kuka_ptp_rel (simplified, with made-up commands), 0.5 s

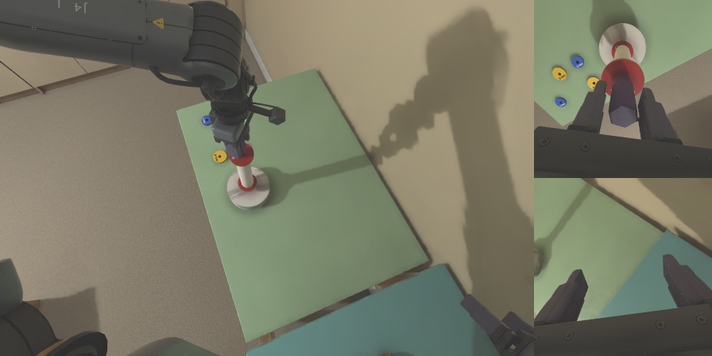R joints 55 128 -87 144 -21 -3 -74, 289 -423 316, 57 20 -80, -1 -97 -25, 94. L joints 121 32 -123 112 -66 19 -105, 457 174 349, -1 -1 -100, -100 2 1, 41. Torso joints 548. Base. Head 19 69. Camera 213 19 855, 34 12 -93, 33 -94 0

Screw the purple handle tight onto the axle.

R: PTP_REL {A1 0.01, A2 0.10, A3 0.18, A4 0.04, A5 -0.12, A6 0.11, A7 0.11}
L: PTP_REL {A1 -3.72, A2 1.56, A3 5.25, A4 -0.73, A5 -4.78, A6 -1.65, A7 56.58}
